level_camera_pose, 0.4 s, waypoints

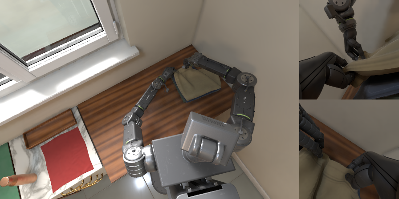R 216 994 640, 4 99 -15, -24 15 96, 0, tips 12 42 100, 18 51 106, 3 50 106, -11 44 103, -24 45 92. L 125 999 611, 47 71 53, -47 71 -53, 0, tips 16 -41 101, 20 -54 107, 2 -46 105, -11 -41 102, -23 -43 92. Base. Camera 1068, -5 93 37, 100 5 0
R554749410504599485476515596000t500500500i500500500m500500500r500500500l500500500 L531750403547571553453571447000t500500500i500500500m500500500r500500500l500500500 B500500500

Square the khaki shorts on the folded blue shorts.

R558745412504599485479516597000t505521486i498478490m501488494 L531747403t502476484i496527488m502509495
